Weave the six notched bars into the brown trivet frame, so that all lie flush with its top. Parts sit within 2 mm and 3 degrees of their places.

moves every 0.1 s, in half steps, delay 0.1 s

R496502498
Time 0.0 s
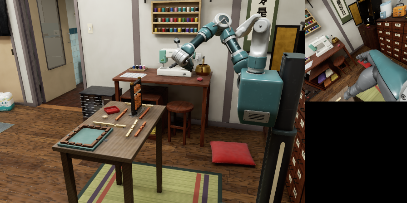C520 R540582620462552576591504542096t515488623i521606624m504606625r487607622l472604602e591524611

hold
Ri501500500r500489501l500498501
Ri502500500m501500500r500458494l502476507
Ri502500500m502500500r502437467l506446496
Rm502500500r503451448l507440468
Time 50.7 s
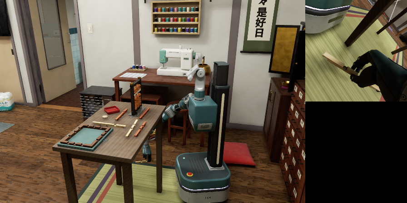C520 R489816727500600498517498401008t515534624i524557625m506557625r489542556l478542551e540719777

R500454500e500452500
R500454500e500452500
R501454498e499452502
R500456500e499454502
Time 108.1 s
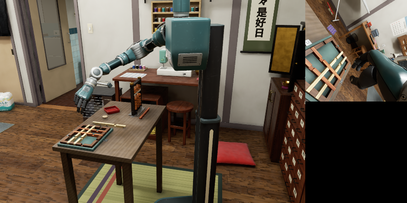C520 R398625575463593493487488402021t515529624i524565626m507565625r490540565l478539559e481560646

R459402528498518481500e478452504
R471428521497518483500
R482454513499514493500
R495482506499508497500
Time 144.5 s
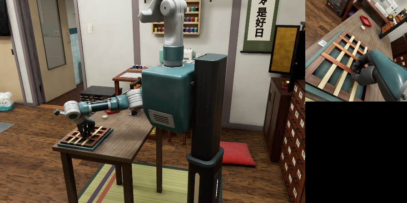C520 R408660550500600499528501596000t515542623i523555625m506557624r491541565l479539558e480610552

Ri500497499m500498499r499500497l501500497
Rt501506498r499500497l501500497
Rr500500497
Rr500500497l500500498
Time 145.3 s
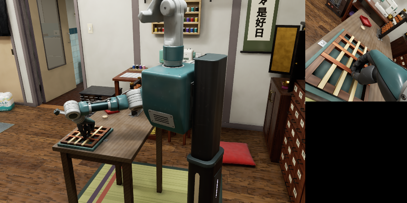C520 R408659550500600499528501596000t516543623i524554625m506556624r490541558l479540553e479610553

R514438494t499472502i501520502m500521502r500499506l500499503e491422549
R522422491t500468501i500526500m500525501l500500506e491396558
R530416490t500478499i499519499l500501504e492384554
R533412488r500500502l500501503e497382546
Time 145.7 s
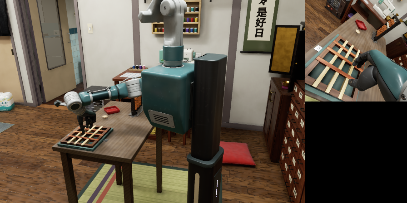C520 R412644549500600500528500596053t515513625i524581626m506582626r490540564l479539558e478591563

R533412488r500500502l500500501e501388534
R533414488e508396529
R528428490e505418516
R520450492e505444512
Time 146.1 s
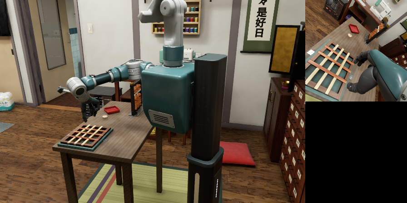C520 R418627547500600500528500596060t515509624i523584626m506584626r490540566l478539559e479571569

R510470494e503466504
hold
hold
hold
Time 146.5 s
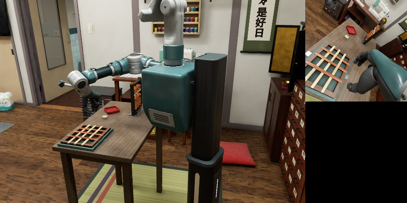C520 R420623547500600500528500596060t515509624i523584625m506584626r490540566l478539559e479567570

hold
hold
hold
hold
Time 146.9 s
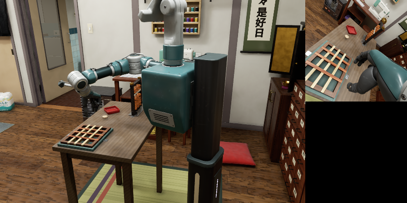C520 R420624547500600500528500596060t515509624i523584625m506584626r490540566l478539559e479567570

hold
hold
hold
hold
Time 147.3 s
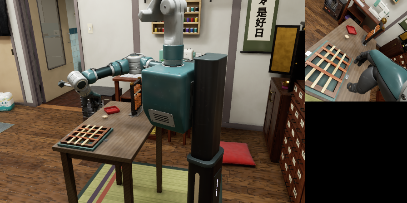C520 R420624547500600500528500596060t515509624i523584625m506584626r490540566l478539559e479567570

done
